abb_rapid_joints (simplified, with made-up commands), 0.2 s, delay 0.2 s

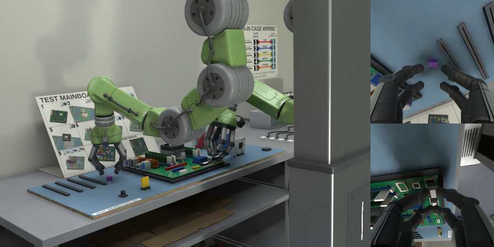R joints -4 -36 49 102 150 140 -34, 360 -79 920, 5 39 -92, -99 11 0, 10, tips 18 -11 147, 18 15 147, -18 7 146, -18 -4 146. L joints 8 -6 47 71 142 130 1, 534 223 906, 16 -12 -98, 60 80 0, 30, tips 18 23 146, 18 -23 146, -18 -23 147, -18 23 147. Torso joints 758. Base. Camera -613 968 1258, 72 -68 -16, -69 -72 -4
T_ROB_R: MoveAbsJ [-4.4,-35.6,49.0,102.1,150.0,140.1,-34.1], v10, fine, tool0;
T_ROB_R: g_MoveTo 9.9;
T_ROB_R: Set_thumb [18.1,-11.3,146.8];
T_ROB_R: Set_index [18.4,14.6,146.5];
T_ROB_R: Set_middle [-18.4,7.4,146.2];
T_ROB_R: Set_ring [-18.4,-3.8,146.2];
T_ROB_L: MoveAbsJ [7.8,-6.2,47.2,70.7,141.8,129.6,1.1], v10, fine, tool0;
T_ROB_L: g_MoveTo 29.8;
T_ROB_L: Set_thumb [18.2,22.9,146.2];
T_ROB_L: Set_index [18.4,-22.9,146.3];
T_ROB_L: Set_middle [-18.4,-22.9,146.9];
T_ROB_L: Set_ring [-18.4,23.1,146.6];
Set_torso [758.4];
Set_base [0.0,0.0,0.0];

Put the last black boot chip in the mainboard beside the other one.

T_ROB_R: MoveAbsJ [-4.4,-35.4,48.9,101.8,150.1,140.0,-34.3], v10, fine, tool0;
T_ROB_R: g_MoveTo 0.0;
T_ROB_R: Set_thumb [18.1,-7.5,144.9];
T_ROB_R: Set_index [18.4,7.6,144.5];
T_ROB_R: Set_middle [-18.4,2.4,144.2];
T_ROB_R: Set_ring [-18.4,1.2,144.2];
T_ROB_L: g_MoveTo 30.0;
T_ROB_L: Set_thumb [18.2,23.3,146.8];
T_ROB_L: Set_index [18.4,-23.0,146.2];
T_ROB_L: Set_middle [-18.4,-23.0,146.9];
T_ROB_L: Set_ring [-18.4,23.2,146.5];
